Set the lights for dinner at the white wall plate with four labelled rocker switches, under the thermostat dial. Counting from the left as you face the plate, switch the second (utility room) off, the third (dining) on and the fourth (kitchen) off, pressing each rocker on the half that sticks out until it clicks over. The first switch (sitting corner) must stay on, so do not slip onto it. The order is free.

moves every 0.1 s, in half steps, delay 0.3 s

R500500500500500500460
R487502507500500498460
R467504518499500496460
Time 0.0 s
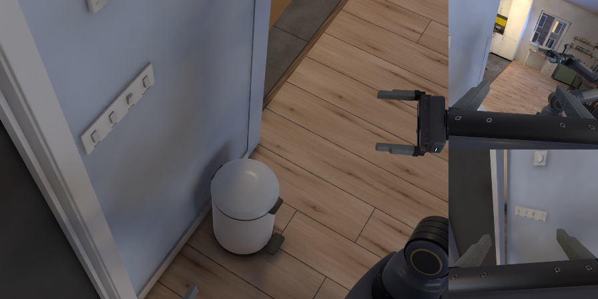C558 R574754423401507515513484598110e677766353 L495754329546507589586472458110e541745250

R443506529497500495500
R423508538494502491460
R411512543493502489460
R402514545495502489460
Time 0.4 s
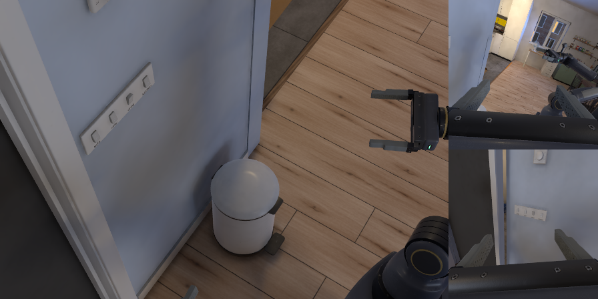C558 R569754425401509515513484598096e676763356 L495754329546507589586472458110e541745250

R399516542495502489460
R396516540495502489460
R398516538496502491469
R397518536494502491500
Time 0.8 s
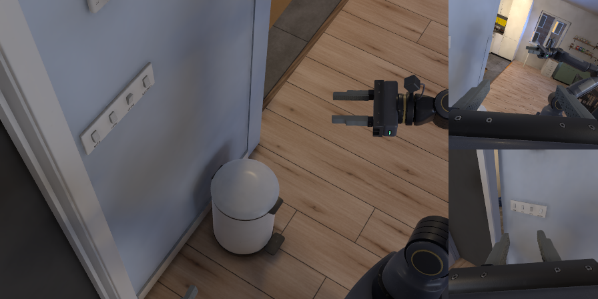C558 R549757434403518515513487598039e666749371 L494754329546507589586472458110e541745250

R395520532493502489500
R398520530495502489500
R397520526495502489500
R395522524495502489500
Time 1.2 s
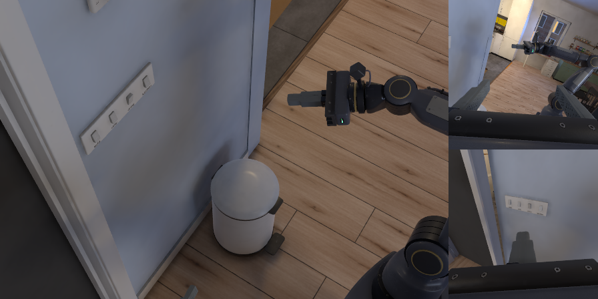C558 R527761442405526515513491599000e649739387 L494754329545507589586472458110e541745250

R396522520495502489500
R397522517493502489500
R396524513494502491500
R397526509496502491500
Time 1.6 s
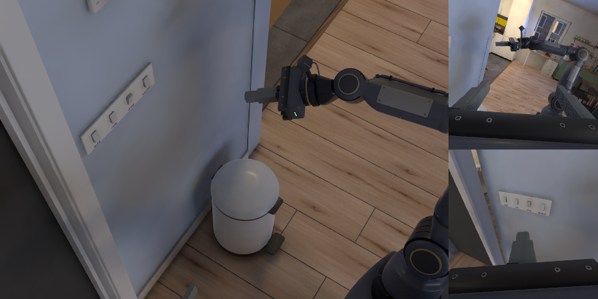C558 R504766448408536515513493599000e630735402 L494754330545507589586472458110e541745250

R397528507495502489500
R399528505495502489500 L504498499
R400528500495502489500
R409526498496502491500
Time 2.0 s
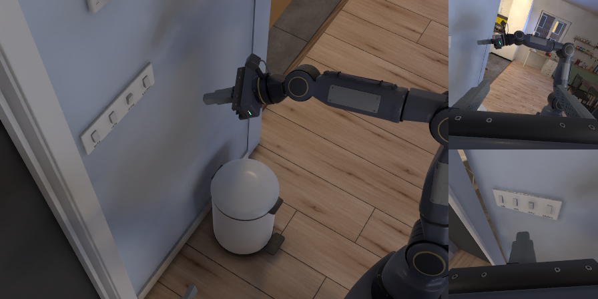C558 R481772451411543514513497599000e608737412 L494754330546507589586472458110e541745250

R421524496496500493500
R441518495497500495500
R467510497
hold
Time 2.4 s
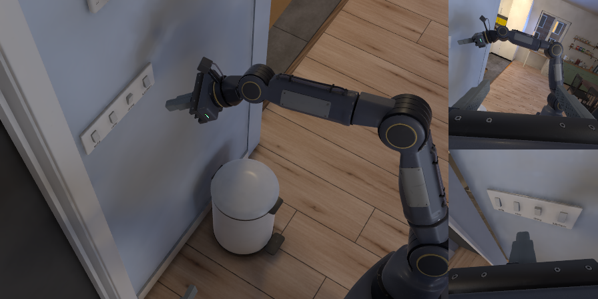C558 R460779451415551513514499599000e585743414 L494754330546507589586472458110e541745250

hold
hold
R502498502
hold
